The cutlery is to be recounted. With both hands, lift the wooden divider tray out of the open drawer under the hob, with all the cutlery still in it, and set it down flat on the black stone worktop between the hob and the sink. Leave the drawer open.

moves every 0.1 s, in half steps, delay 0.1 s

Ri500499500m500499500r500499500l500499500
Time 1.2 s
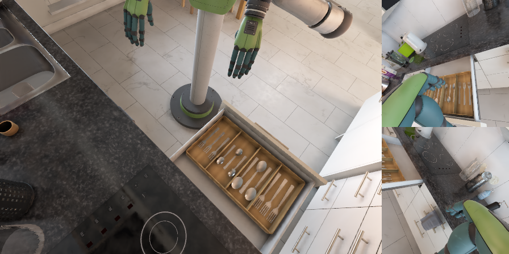C564 R466617402499600500474500403096t515488623i521606624m504606625r487607622l472604602e405595472 L546617371500600500526500597096t515512623i521394624m504394625r487393622l472396602e633598402

Rm500485501r500491501l500490505
Ri501486503m500484501r499484503l497486506
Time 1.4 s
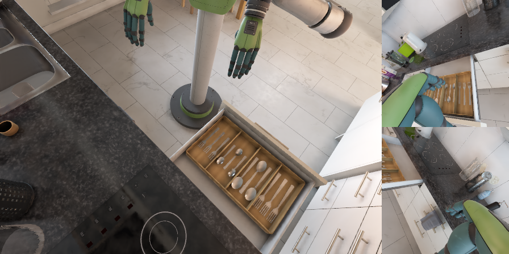C564 R466617402499600500474500403096t515488623i521605624m504606625r487606622l472603603e405595472 L546617371500600500526500597096t515512623i521394624m504394625r487393622l472396602e633598402

Ri502484504m499486502r497484502l496486506
Ri502484503m499489501r498484501l497485504
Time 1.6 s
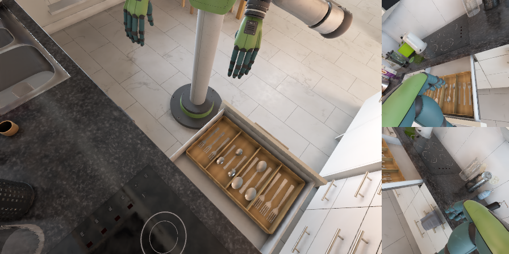C564 R466617402499600500474500403092t515488623i522598626m504592626r487595624l470593608e405595472 L546617371500600500526500597096t515512623i521394624m504394625r487393622l472396602e633598402

Ri500484501m499489501r499484500l498485503
Ri499484500m500488500r501484499l500486502
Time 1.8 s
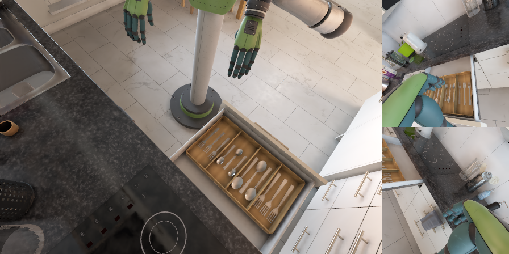C564 R466617402499600500474500403084t515488623i523588628m503587627r485586624l468584610e405595472 L546617371500600500526500597096t515512623i521394624m504394625r487393622l472396602e633598402

Ri499484499m500489500r501486499l503486501
Ri499484498m501489500r502487498l504489500
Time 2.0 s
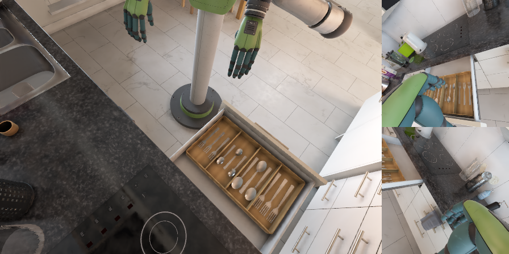C564 R466617402499600500474500403075t515488623i522577628m503579627r486575624l468575611e405595472 L546617371500600500526500597096t515512623i521394624m504394625r487393622l472396602e633598402

Ri499485497m501489499r501488499l503492499
Ri499490498m501489498r501491499l501496499
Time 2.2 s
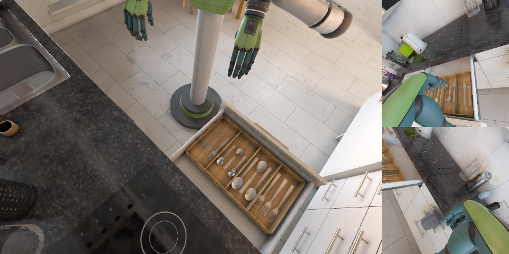C564 R466617402499600500474500403067t515488623i522567627m503572627r487567623l471568611e405595472 L546617371500600500526500597096t515512623i521394624m504394625r487393622l472396602e633598402

Rm500489498l501497499
Rl501497499
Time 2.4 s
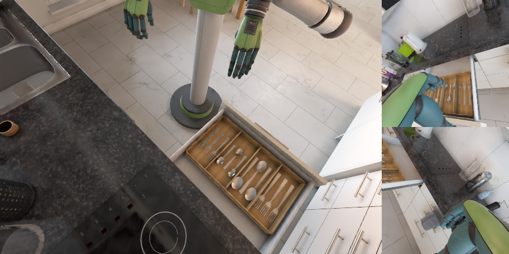C564 R466617402499600500474500403060t515488623i521560625m504565626r487561622l471565610e405595472 L546617371500600500526500597096t515512623i521394624m504394625r487393622l472396602e633598402

Rl501497499 Lr500501500
R506504492500496500500 L505504490501498502500t500494501i500506501m500506500r500506500l500504502
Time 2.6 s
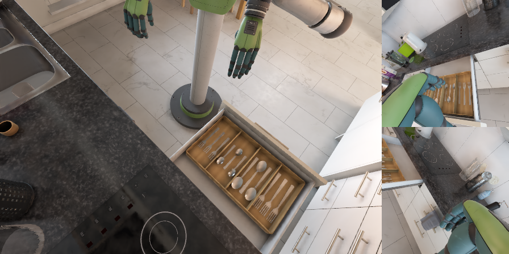C564 R466617402499600500474500403057t515488623i521560625m504560625r487561622l472563610e405595472 L546617371500600500526500597096t515512623i521394624m504394625r487393622l472396602e633598402

R517512478499492502500 L515512475499494504500t500489501i500511501m500512500r500512500l500509504
R532524459497484505500 L528522454498490507500t500488501i500512501m500512500r500512500
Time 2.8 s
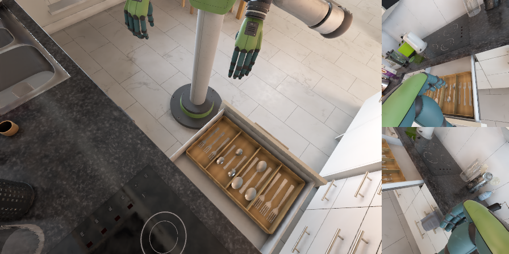C564 R467617401499600499477499403057t515488623i521560625m504560625r487560622l472562609e405596471 L546617369499600500525500597096t515509624i521398625m504397625r487397622l472398604e633599402

R542532444496478507500 L539532436497486509500t500487500i500512500m500512500r500512500
R551538433494474508500 L548538423495484512500t500488500i500511500m500512500r500512500l501505503
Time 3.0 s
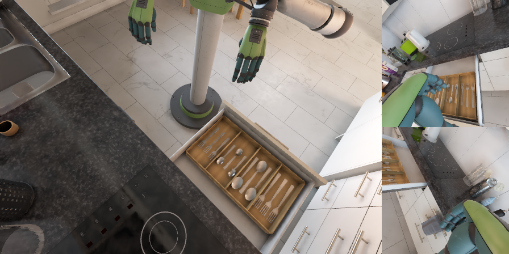C564 R471620396497600498483498401057t515488623i521560625m504560625r487560622l472562609e407597468 L550620363496600499521502598079t515500624i521406626m504406625r488406622l472404606e636600404

R559542424494470508500 L553544413495482512500t500488500i500511500m500512500r500512500l501509503
R562546421492468509500 L556546408493480512500t500489500i500510500m500512500r500511500l501513503
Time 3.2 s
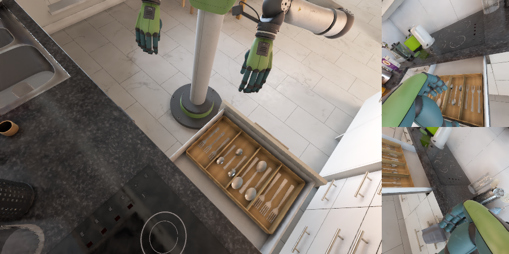C564 R477624388494600496494496400057t515488623i521560625m504560625r487560622l472562609e411599462 L555624354491600497514504599064t515493624i521414626m504413625r488413622l472406607e640602407

R560548420490468507500e543518454 L556546408494480514500t500489500i500504500m500502500r500505500
R560546420490468507500 L557546410492480515500t499500500m500501500l500502500
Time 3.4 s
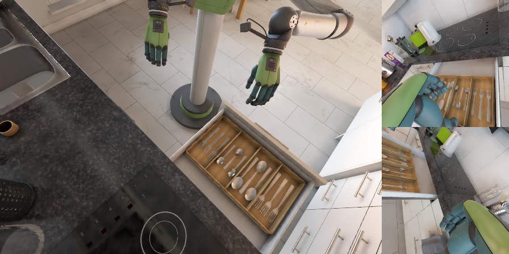C564 R483630379491599493506493400057t515488623i521560625m504560625r487560622l472562609e416602456 L561629344487599495506506600051t515486624i521420626m504420625r488420622l473415609e643604409

R561546419490468507500 L558546408491480513500t500501500i500501500m500501500r500502500l500503500
R561546419489468505500 L558546408491480511500t501489498i500509499m500506499e501512504
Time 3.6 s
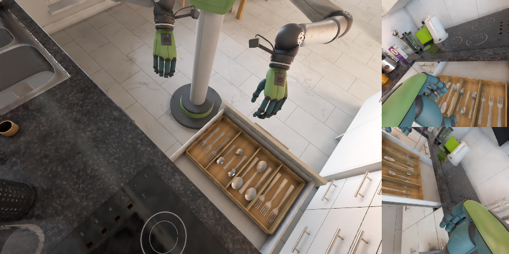C564 R492636367489599487522490403057t515488623i521560625m504560625r487560622l472562609e424605448 L569636331481598490496509599051t515485624i521420626m504420625r488421622l473417609e644607412

R558546420489468505500 L554546409491480511500t500498500i500503500m500502500l500502500
R558546420489466505500 L554548409489478512500t500492499i500504499m500503499l500501500
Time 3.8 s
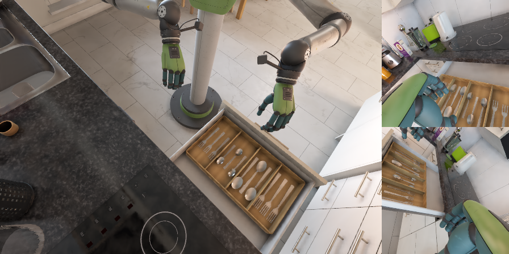C564 R498641358489598482534487407057t515488623i521560625m504560625r487560622l472562609e430607444 L574641321478596486488512599039t515478624i521426625m504423625r488422622l473419609e644609412

R560548420488468503500 L552548409489478512500t500505500i500497500m500499500
R558552422488468502500 L551550412489480512500t500504500
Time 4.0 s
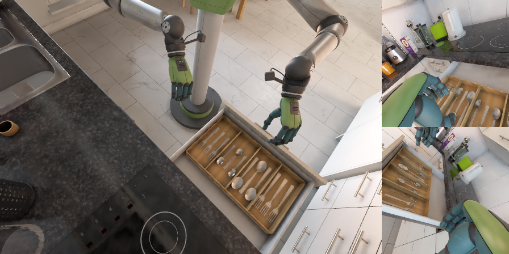C564 R503645351489597479543485411057t515488623i521560625m504560625r487560622l472562609e433608442 L579645313475595482482514597039t515479624i521425625m504423625r488422622l473419609e643610411

R555558425488468502500 L552554414489480512500
R550566429488468502500 L548564417488480510500
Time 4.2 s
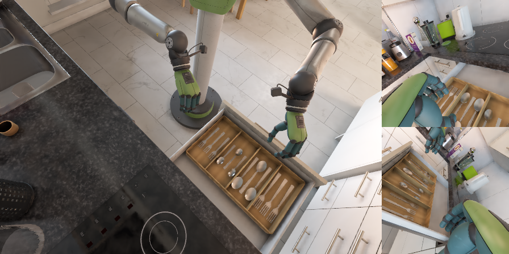C564 R509651342491596474554482417057t515488623i521560625m504560625r487560622l472562609e441611438 L585650303473593476474517595044t515482624i521423625m504423625r488422622l473420609e640613410

R545574434486468502500e572522476 L542574425486480510500
R535578450488474502500 L533580442490484507500
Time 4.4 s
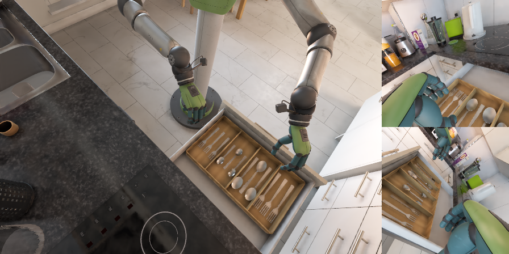C564 R515658335494595469563480425057t515488623i521560625m504560625r487560622l472562609e449613435 L590657293471591470466519592046t515483624i521423625m504422625r488422622l473420609e636616408

R525574465494484500500 L522576460493488504500e456526484
R513562480496492499500 L510564476
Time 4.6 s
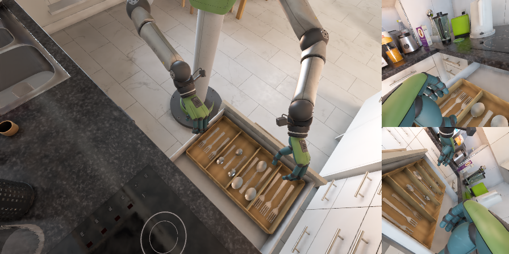C564 R519669329496594465571478433057t515488623i521560625m504560625r487560622l472562609e460618432 L594668287471589465460521589046t515483624i521423625m504422625r488422622l473420609e628621405

R505544490498498499500 L503546489
R501526498 L499528496
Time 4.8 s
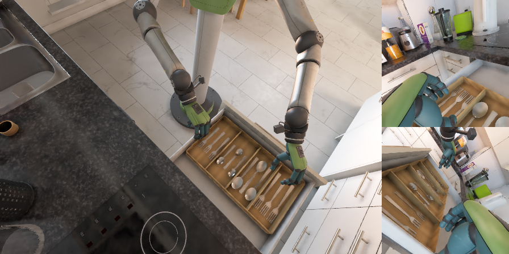C564 R520673327497593464571477434057t515488623i521560625m504560625r487560622l472562609e462619432 L594673285471589465459522589046t515483624i521423625m504422625r488422622l473420609e627622405

R502510499
hold
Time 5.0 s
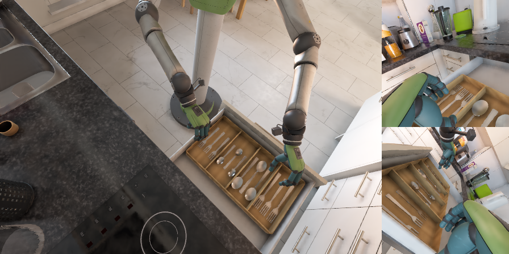C564 R520675327497593464571477434057t515488623i521559625m504560625r487560622l472562609e464621433 L594675285471589465459522589046t515483624i521423625m504422625r488422622l473420609e625624404

hold
R498504501 L500504500l500499500
R498522499 L502520499t500495500i500504500m500504500r500505500l500504500
